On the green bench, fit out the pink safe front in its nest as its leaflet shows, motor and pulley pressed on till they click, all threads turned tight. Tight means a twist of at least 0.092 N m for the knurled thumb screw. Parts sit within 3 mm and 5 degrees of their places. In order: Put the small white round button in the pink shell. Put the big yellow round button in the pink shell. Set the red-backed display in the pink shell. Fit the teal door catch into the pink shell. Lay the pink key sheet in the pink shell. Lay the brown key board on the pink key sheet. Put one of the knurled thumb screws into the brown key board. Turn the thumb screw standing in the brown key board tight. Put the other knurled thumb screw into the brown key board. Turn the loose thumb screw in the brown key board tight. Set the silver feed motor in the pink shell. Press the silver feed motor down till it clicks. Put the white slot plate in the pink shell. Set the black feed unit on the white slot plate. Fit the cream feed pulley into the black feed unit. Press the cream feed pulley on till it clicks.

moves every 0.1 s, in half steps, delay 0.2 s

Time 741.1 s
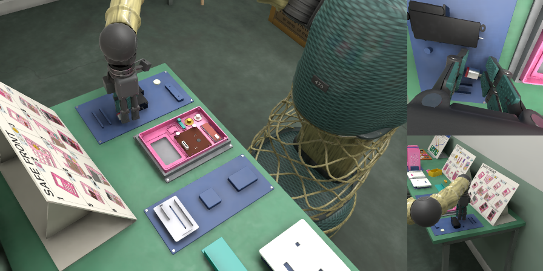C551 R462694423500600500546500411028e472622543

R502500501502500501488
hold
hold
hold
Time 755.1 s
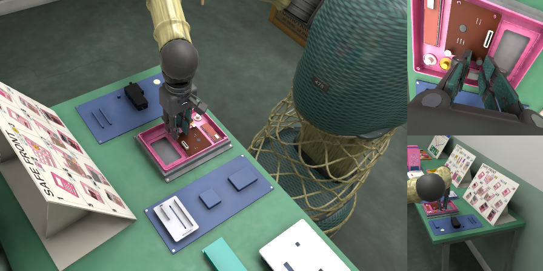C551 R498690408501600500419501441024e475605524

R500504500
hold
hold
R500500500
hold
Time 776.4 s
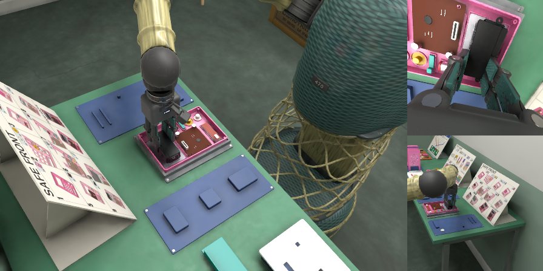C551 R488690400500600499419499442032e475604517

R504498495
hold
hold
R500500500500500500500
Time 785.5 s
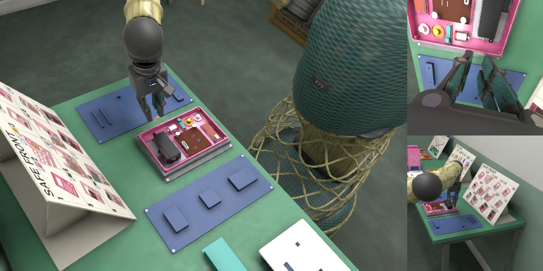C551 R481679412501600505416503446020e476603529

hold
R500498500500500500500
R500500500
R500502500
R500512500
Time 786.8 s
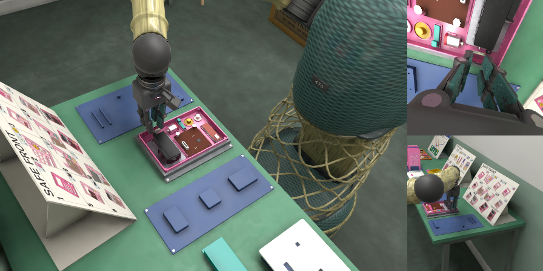C551 R481688410498600503419500442020e475606527

R504506495
R501504496
R504506495
R504508495
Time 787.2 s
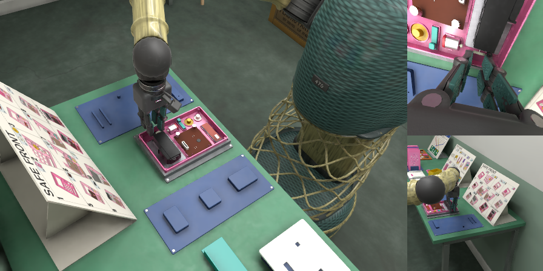C551 R481690410498600503419500442020e475606526

R503510497499500497500
R503510497495500496500
R503510497494500494500
R501508496488498492500
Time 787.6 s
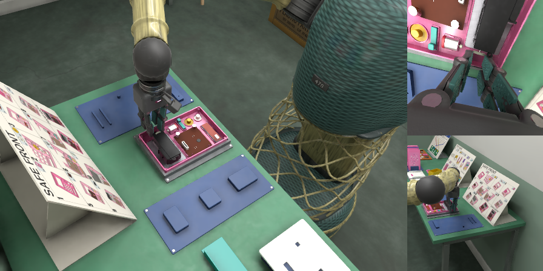C551 R481690410499600501419499442020e474607527

R501508498485498489500
R503506499485500489500
R503504499488502492500
hold
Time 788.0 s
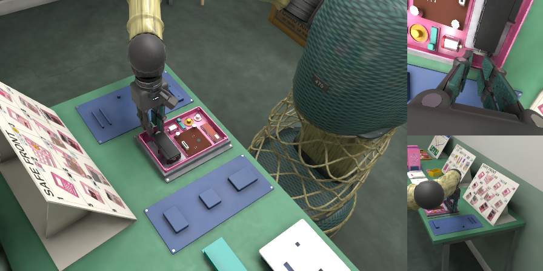C551 R481691410506600492419500441020e473612534

R501500496498500499500
hold
R502500501
R502500501
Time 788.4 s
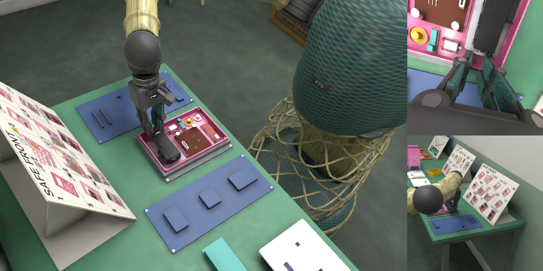C551 R481692410508599488419500442020e473613535

hold
R501500498500500500510
R501500498500500500505
hold
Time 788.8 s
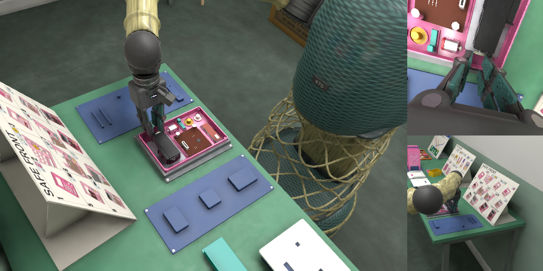C551 R481692410508599488419500442024e473613536

hold
R500500500502498501500
R500500500511494506500e499494478
R498498499517490512500
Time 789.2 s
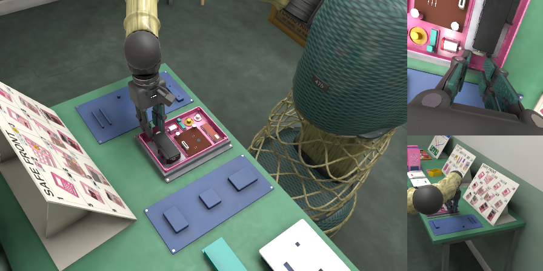C551 R481692410508599489419500441025e473613535

R497498497512492508500
R497498497
R493500496
R490500492
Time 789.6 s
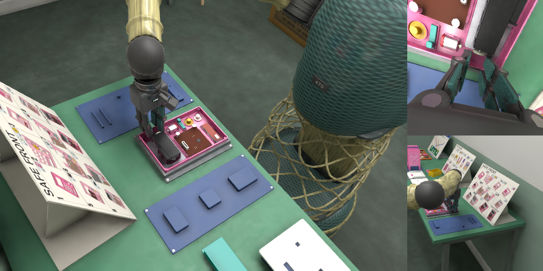C551 R481691409503600497422501437025e474610530

R493498489
R499498491
R500500494
R502500494
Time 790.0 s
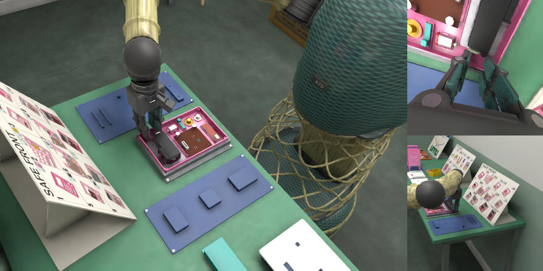C551 R479691408503600497422501437025e473610528

R511500487
R516502478
R516502478
R513502481
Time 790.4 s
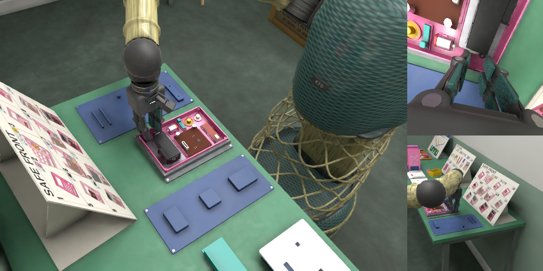C551 R479691407503600498422501438025e474609527

R508502490
R503500497e498510512
R500500500e497510514
R500500500e499506510
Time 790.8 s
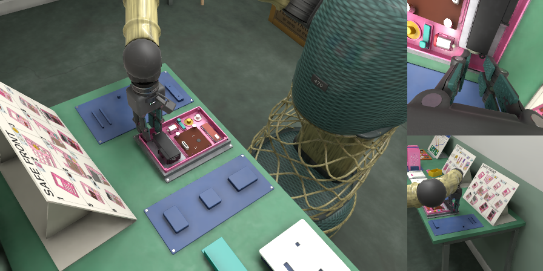C551 R479691407503600498422501437025e474610527

R500500500e500504506
hold
R501500503
hold
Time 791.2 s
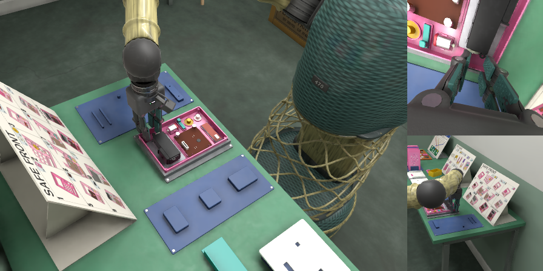C551 R479691407503600497422501437025e473610528

R500500500
hold
R500498500
R501486498
R501472498
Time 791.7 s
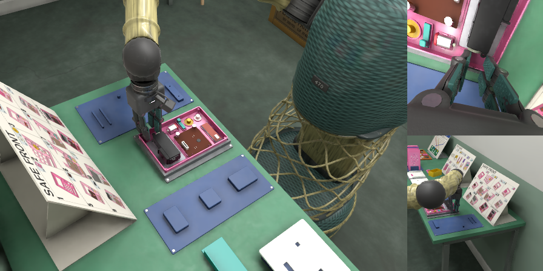C551 R479692408503600497422501437025e473611528

R499456504
R497444516502500501540e508482520
R488436536503502503540e512480538
R480432554503506503540e516482554
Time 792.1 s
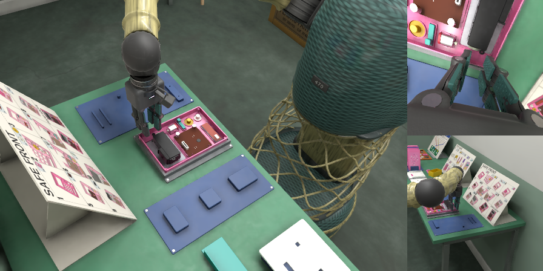C551 R479684408503600497422500437025e475607531

R479432561503506503540e518484559
R481438557503504503540e518486553
R485454544504504501531
R488468530
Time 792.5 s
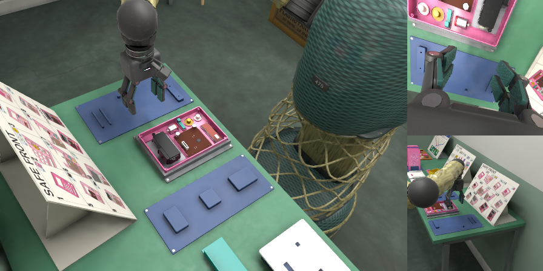C551 R474670420501600498420499440092e478604543

R493484515502502501500
hold
hold
hold
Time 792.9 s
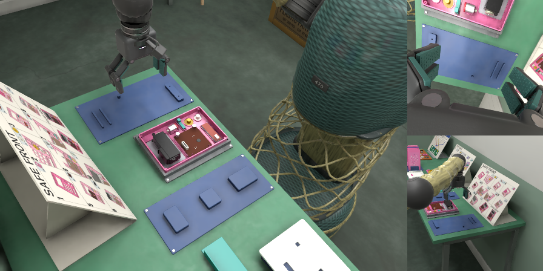C551 R472664425500600499419500442112e480603546

hold
hold
hold
hold
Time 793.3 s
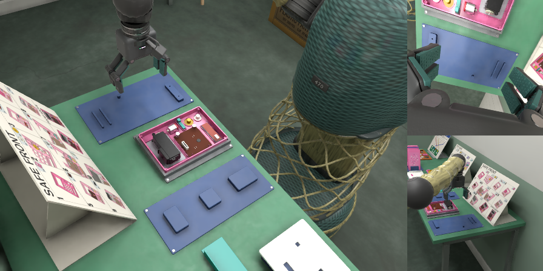C551 R472664425500600500419500442112e480602546

hold
hold
hold
hold
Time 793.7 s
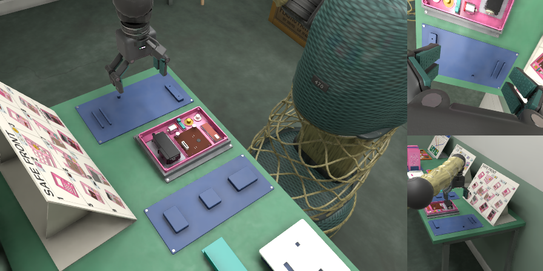C551 R472664425500600500419500442112e480602546

hold
hold
hold
hold
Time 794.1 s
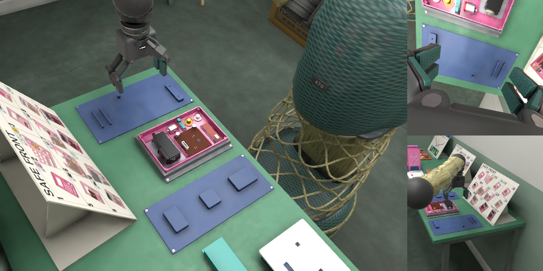C551 R472664425500600500419500442112e480602546

done
